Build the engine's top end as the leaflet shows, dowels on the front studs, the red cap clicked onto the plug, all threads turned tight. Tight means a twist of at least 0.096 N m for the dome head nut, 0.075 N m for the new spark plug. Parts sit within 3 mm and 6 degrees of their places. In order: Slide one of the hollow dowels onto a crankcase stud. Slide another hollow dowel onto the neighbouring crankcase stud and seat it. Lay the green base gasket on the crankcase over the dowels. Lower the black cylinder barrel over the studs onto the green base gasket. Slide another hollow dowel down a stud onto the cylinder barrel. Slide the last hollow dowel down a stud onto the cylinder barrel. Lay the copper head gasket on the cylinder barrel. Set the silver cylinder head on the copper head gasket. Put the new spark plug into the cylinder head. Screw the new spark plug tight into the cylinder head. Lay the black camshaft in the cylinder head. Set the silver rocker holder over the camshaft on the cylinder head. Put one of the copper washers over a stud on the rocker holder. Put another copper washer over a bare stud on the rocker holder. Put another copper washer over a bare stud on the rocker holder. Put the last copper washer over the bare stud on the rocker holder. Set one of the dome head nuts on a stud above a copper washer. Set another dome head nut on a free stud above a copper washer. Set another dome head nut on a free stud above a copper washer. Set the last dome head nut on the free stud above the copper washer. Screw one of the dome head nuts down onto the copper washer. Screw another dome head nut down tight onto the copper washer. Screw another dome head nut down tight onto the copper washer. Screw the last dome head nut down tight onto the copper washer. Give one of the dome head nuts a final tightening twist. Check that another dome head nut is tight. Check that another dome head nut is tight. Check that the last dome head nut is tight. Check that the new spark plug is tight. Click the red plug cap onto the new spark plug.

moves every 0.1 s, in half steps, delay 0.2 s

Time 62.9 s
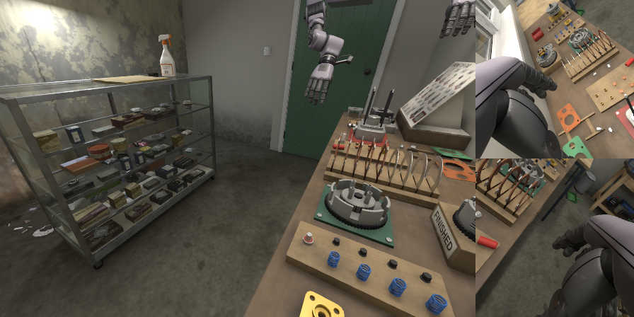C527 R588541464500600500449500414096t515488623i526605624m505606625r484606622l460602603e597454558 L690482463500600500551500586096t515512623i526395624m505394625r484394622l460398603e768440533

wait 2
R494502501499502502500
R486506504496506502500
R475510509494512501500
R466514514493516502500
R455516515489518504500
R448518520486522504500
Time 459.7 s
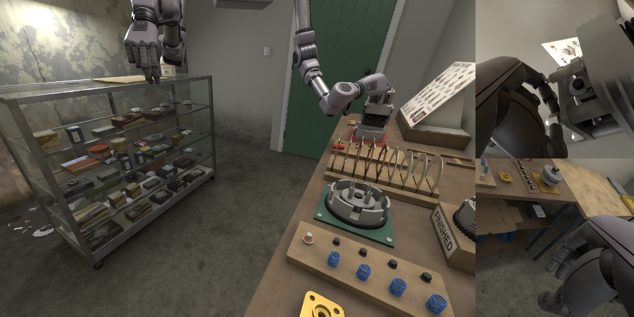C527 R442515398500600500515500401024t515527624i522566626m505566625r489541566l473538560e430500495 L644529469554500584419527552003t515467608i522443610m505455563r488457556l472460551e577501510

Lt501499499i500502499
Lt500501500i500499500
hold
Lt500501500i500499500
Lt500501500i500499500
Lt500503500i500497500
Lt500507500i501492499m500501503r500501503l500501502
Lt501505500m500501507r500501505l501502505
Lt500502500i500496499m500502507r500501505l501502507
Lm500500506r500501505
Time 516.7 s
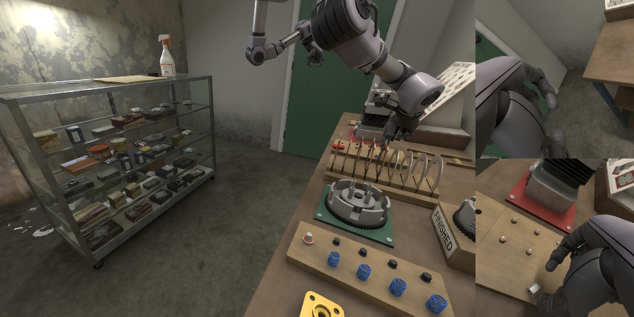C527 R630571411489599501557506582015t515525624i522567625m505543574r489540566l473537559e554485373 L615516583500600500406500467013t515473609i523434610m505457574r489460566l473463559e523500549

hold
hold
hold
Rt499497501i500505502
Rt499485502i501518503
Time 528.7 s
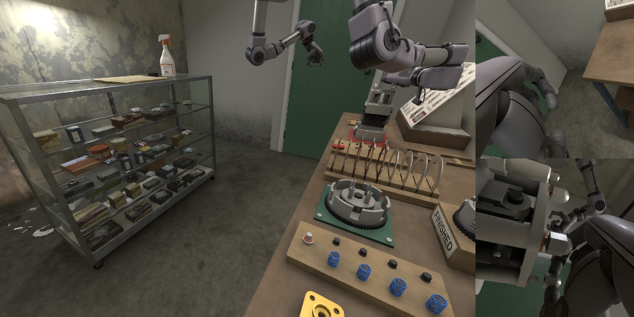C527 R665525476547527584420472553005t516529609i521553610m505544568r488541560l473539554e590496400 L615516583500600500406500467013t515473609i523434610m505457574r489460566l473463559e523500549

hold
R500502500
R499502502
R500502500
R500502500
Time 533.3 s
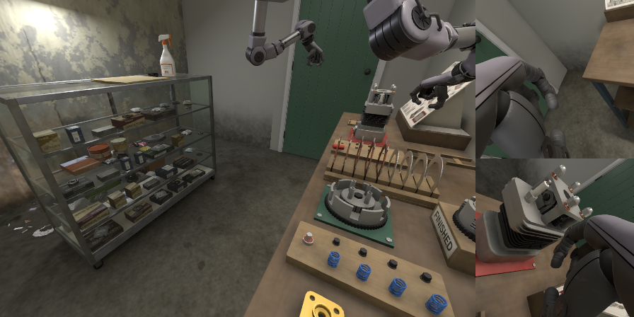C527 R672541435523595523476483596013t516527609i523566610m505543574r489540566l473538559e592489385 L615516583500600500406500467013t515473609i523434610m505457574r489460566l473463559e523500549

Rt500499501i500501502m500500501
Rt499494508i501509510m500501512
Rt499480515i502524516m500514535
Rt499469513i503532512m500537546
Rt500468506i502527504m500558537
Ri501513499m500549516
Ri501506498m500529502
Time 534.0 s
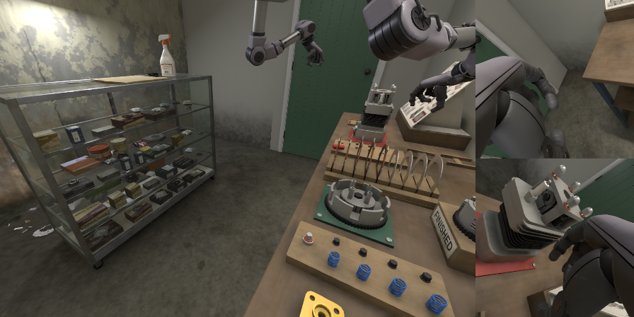C527 R672541435523595523476483596064t515502624i525596626m505566617r489540566l473538559e592489385 L615516583500600500406500467013t515473609i523434610m505457574r489460566l473463559e523500549

hold
hold
hold
R500494500e500494500 L500494500e500494500
R500482500e500482500 L500482500e500482500
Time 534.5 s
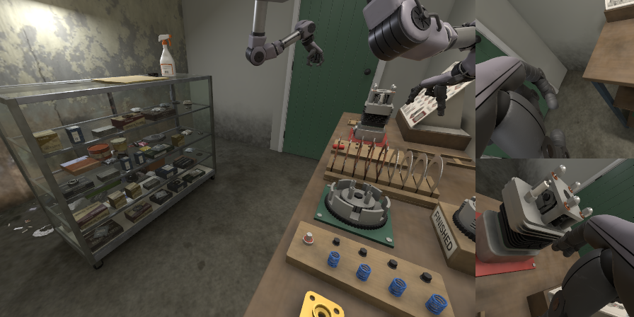C527 R672541435523594523476483596096t515488623i526603625m505606625r489540566l473538559e592489385 L615516583500600500406500467013t515473609i523434610m505457574r489460566l473463559e523500549

R500466500e500468500 L500466500e500468500
R500454500e501458498 L500454500e501460503
R500448500e502454496 L500448500e503456503
R500450500e501456498 L500450500e503456503
R500458500e500458500 L500458500e500458500
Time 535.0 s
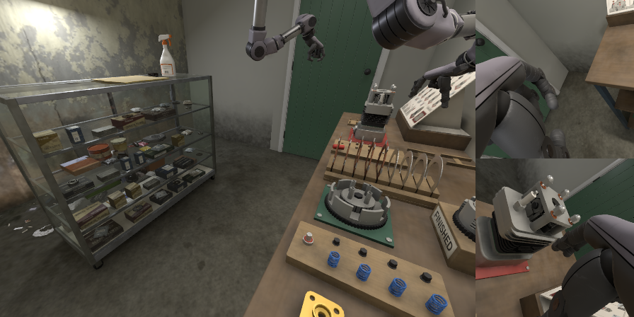C527 R672531435523594523476483596096t515488623i526603625m505606625r489540566l473538559e592480385 L615506583500600500406500467013t515473609i523434610m505457574r489460566l473463559e524491550

R498460499e500458500 L500460500e500458500
R500460500e500460500 L500460500e500460500
R500460500e502460501 L500460500e500460500
R500458500e501458503 L500458500e500458500
R500462500e501458503 L500462500e499458497
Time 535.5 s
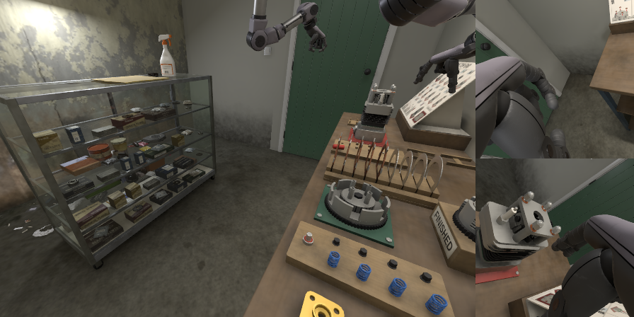C527 R672520435523595523476483596096t515488623i526603625m505606625r489540566l473538559e592469384 L615494583500600500406500467013t515473609i523434610m505457574r489460566l473463559e524480550

R500472500e500462509 L500474500e496460494
Re501478507 L500488500e496476494
hold
hold
hold
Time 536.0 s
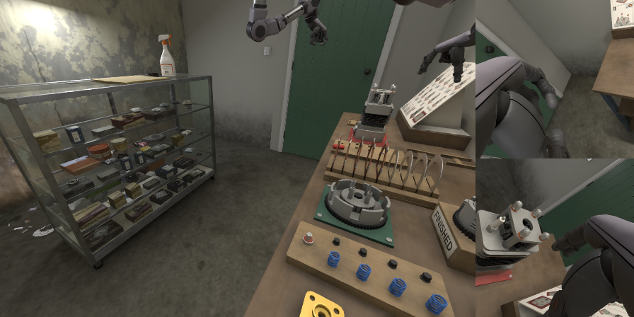C527 R672514435523595523476483595096t515488623i526603625m505606625r489540566l473538559e592462386 L615488583500600500406500467013t515473609i523434610m505457574r489460566l473463559e523472549

hold
R500498500 L500498500
B501504500
B502514500
B504529500
B506542500
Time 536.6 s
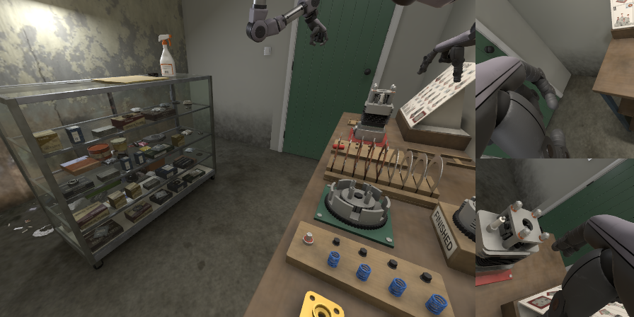C527 R672514437523595523476483596096t515488623i526602625m505606625r489540566l473538559e592462388 L615488585500600500406500467013t515473609i523434610m505457574r489460566l473463559e523472551

B508551500
B509557500
B509560500
B508559500
B507552501
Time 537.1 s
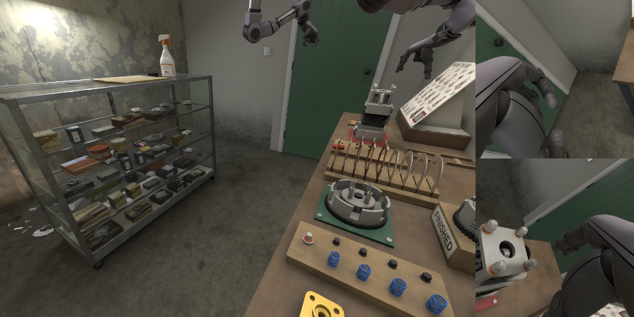C527 R667514461523594523476483596096t515488623i526602625m505606625r489540566l473538559e588462409 L610488610500600500406500467013t515473609i523434610m505457574r489460566l473463559e519472572

B506543501
B505531500
B503518500
hold
hold
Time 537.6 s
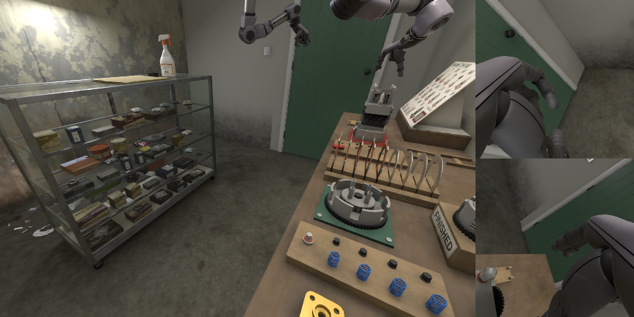C527 R663514487523594523476483595096t515488623i526602625m505606625r489540566l473538559e583462436 L605488635500600500406500467013t515473609i523434610m505457574r489460566l473463559e514472600

hold
hold
hold
hold
R502502496499502502500t500506501i500501500m500498500
R502504492496504505500t500509501i500497500m500495500
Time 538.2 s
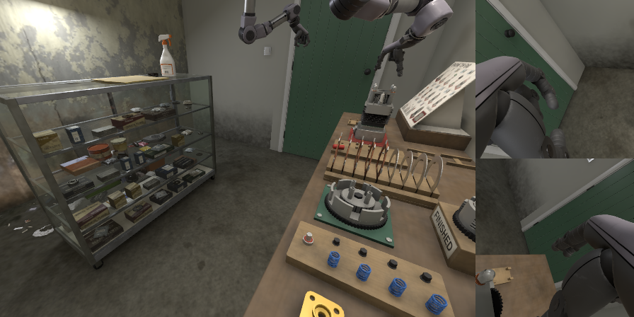C527 R663514486523594523476483595096t515488623i526602625m505606625r489540566l473538559e583462436 L605488634500600500406500467013t515473609i523434610m505457574r489460566l473463559e514472599

R503508484490506511500t500511501i499494500m500492500
R505514476486508516500t500511500i499491500m500490500
R507518470484512519500t500511500i499490499m500489500
R507520466481514522500t500511500i499490500m500489500
R508518468482512520500t500511500i499490500m500489500
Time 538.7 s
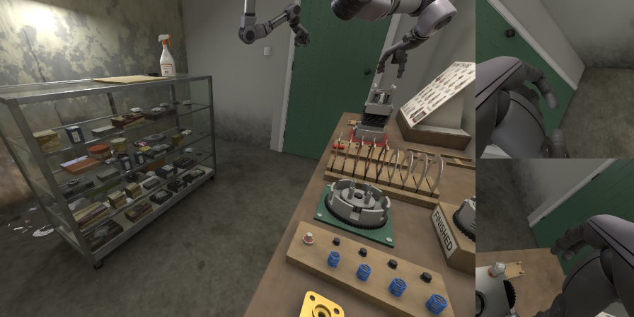C527 R663516481516598514482488598078t515502624i525594626m505596625r489540566l473538559e585462437 L605488634500600500406500467013t515473609i523434610m505457574r489460566l473463559e514472599

R507514475485510517500t500511500i499490500m500489500
R505512480490506513500t500511500i499489500m500489500
R501506487494504508500t500510500i499489500m500489500
R501502494497502503500t500509500i499489500m500489500
Rt500507500i500495500m500489500
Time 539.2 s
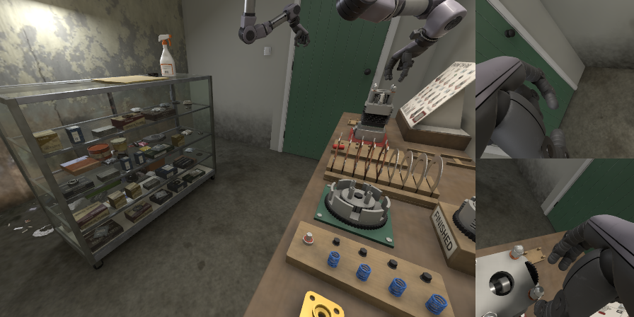C527 R665521474501600501492499600045t515518624i523578625m505579625r489540566l473538559e590461442 L605488634500600500406500467013t515473609i523434610m505457574r489460566l473463559e514472599

Rt500502500i500495500m500495500
R499500502t500503500i500496500m500496500
Rt500503499m500499499r500500499
Rt499500500i500499500m500499500r500500501
Rt500501500i500499500r500500501
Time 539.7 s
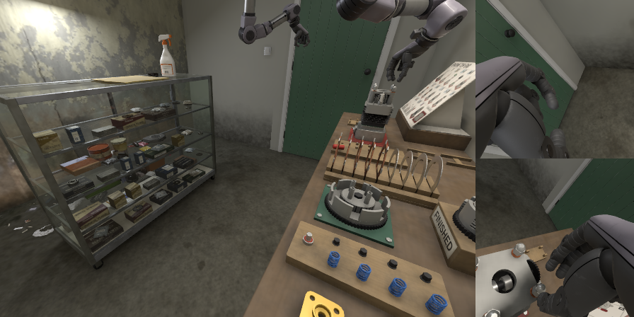C527 R665521473500600500493500600026t515526624i522567625m505567625r489540566l473538559e591461442 L605488634500600500406500467013t515473609i523434610m505457574r489460566l473463559e514472600

Rt500504499i500497499m500498500r500500499l500500499
Rt501500500i500499500m500500501r500500499l500500501
Rt500499500i500501500
Rt500498501m500501500r500500501l500500501
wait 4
R500504500500504500500
R500506500500508500500
R500512500500512500500
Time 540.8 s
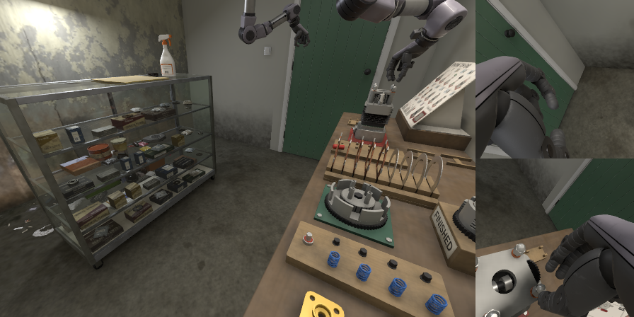C527 R665521473500600500493500600024t515527625i522567625m505567625r489540566l473538560e591461442 L605488634500600500406500467013t515473609i523434610m505457574r489460566l473463559e514472600

R500516500500516500500
R500518500500518500500
R500516500500516500500
R502516501500512500500
R500518500
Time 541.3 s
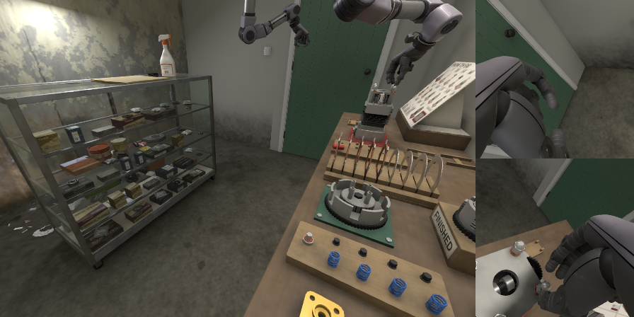C527 R665524473500600500505500600024t515527625i522567625m505567625r489540566l473538560e588462441 L605488634500600500406500467013t515473609i523434610m505457574r489460566l473463559e514472600

R500516500500504500500
R500510500500504500500
R500506500
hold
hold
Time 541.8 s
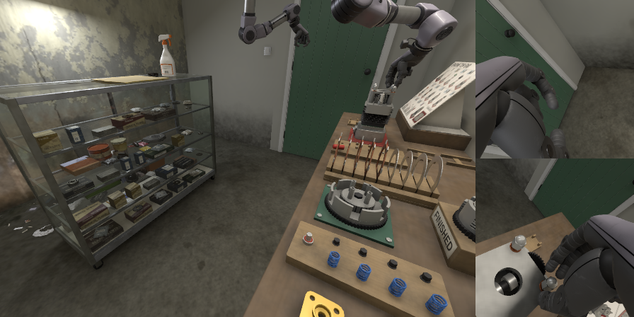C527 R665528473499600500512500599024t515527625i522567625m505567625r489540566l473538560e587463443 L605488634500600500406500467013t515473609i523434610m505457574r489460566l473463559e514472600

hold
Rt500504500i500497500m500497500
Rt500506500i500495500m500495500
hold
Rt500505500i500495500m500495500
Rt500500499i500495500m500495500
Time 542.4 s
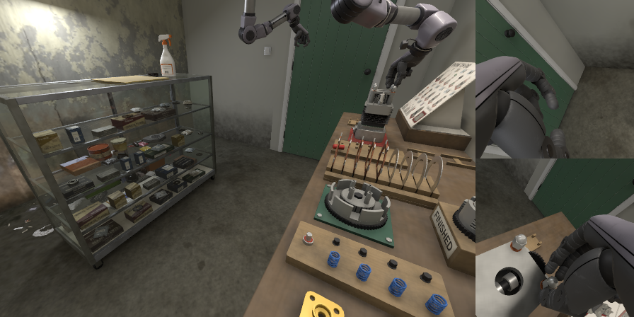C527 R665528473500600500512500599017t515531625i522563625m505563625r489540566l473538560e587463443 L605488634500600500406500467013t515473609i523434610m505457574r489460566l473463559e514472600

Rt500499500i500495500m500495500
Rt500499500i500495500m500495500
Ri500500499m500495500
Ri500501500m500495500
Rt501509497i500495498m500497498r500500499l500500499
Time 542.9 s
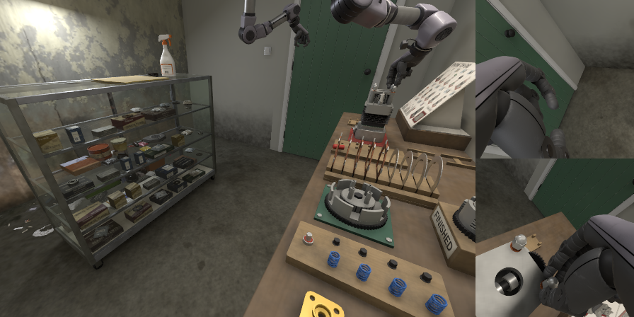C527 R665528473500600500512500599011t515531625i521558626m505556626r489540566l473538560e587463443 L605488634500600500406500467013t515473609i523434610m505457574r489460566l473463559e514472600

Rt501515495i499491497m500495496r500500497l500500497
Rt501511497i499493498m500497497
R500500500500506500500t501511497i499492498m500495498r500500497
R500498500500516500500t501513496i499491497m500494497r500500497l500500498
R500500500501532498500t502515495l500500498
R500500500498554499500i499491497r500500497l500500498
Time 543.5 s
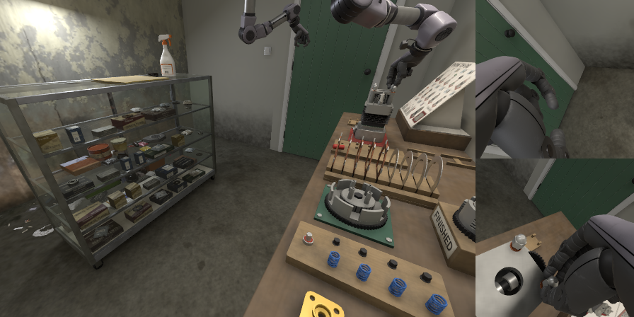C527 R665529473499600500514500599007t515534624i521557625m505554625r489540563l473538557e587463442 L605488634500600500406500467013t515473609i523434610m505457574r489460566l473463559e514472600

R500500500498576499500t503516495i499491497m500495498l500500498
R499500502500596500500t503517494i499489496m500494497r500501497l500501498
R499500502501608498500t503519493i499488495m500493497r500501497l500501498
R499500502501612498500t503520493i499487495m500492496l500501498
R499500502498612499500r500501498l500501498
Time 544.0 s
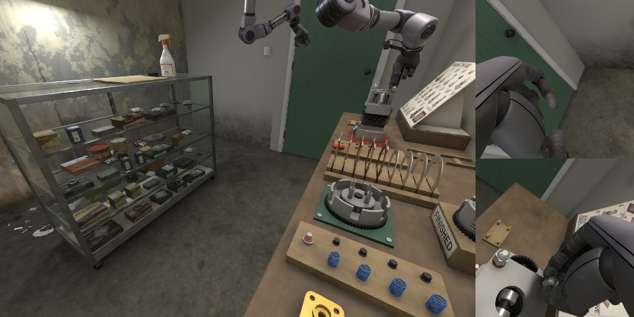C527 R665528473499600500573501568006t514534624i521557626m505554624r488541558l473538554e568469444 L605488634500600500406500467013t515473609i523434610m505457574r489460566l473463559e514472600

R501500503498610499500t504520493
R501500503498612499500r500501499l500501499
R501500503498610499500
R503500503497612501500
R503500503497612501500
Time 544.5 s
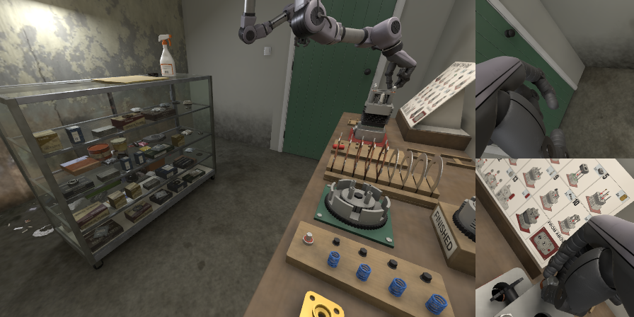C527 R665528473500600501598501481006t514535624i521557626m505554624r488542556l472540551e561474463 L605488634500600500406500467013t515473609i523434610m505457574r489460566l473463559e514472599

R503500503497610501500
R503500503497610501500i499487495m500493497r500501500
R503500503499614502500
R503500503500614500500
R504498502499604502500
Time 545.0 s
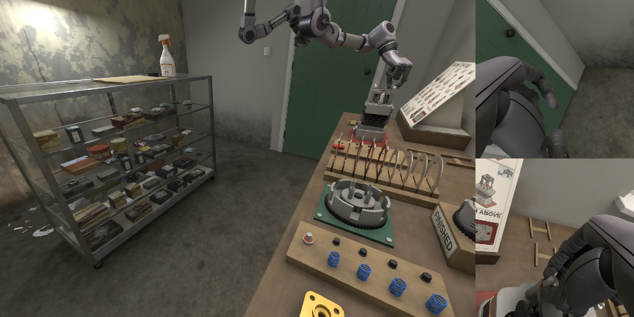C527 R665529473500600500534500406006t514535624i521557625m505554624r488543556l472540551e576473482 L605488634500600500406500467013t515473609i523434610m505457574r489460566l473463559e514472599

R504498502499590502500
R504498502499562502500
R504498502501528503500
hold
hold
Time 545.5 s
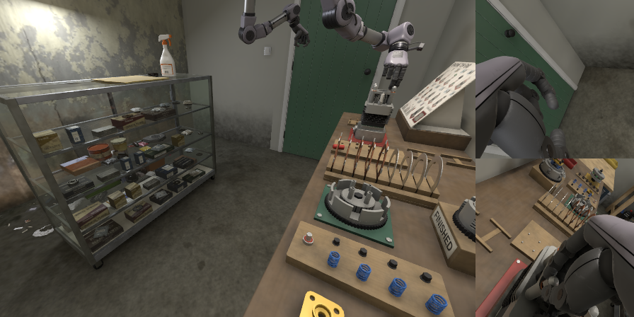C527 R665529473500600499449500414006t514535624i521557626m505554625r488543556l472540551e599463487 L605488634500600500406500467013t515473609i523434610m505457574r489460566l473463559e514472599

hold
Rt503510497i499493497m500496498
R504500502t499500500i500499500m500499500
R504500502500496500500t500499500i500501500m500501500
R504500502500494500500
R504500502502486501500t501499500i500501500m500501500
R504500502502472501500t500499500m500501500
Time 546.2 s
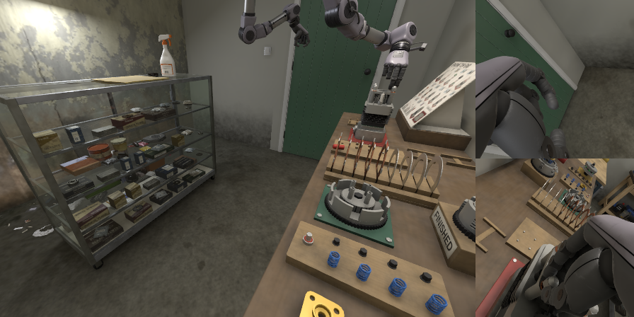C527 R665529473500600499450499414009t514533624i521559626m505555625r488543556l472540551e599463487 L605488634500600500406500467013t515473609i523434610m505457574r489460566l473463559e514472600

R502500501500452500500t500495500i500505500m500505500
R501500503501432498500t500493500i501509499m500511499r500498504l500499504
R501500503501410498500t501495500i501507499m500512499r500499505
R499502502500392500500t501498500i500503499r500499505l500499505
R497502501500386500500m500501500r500499505l500499504
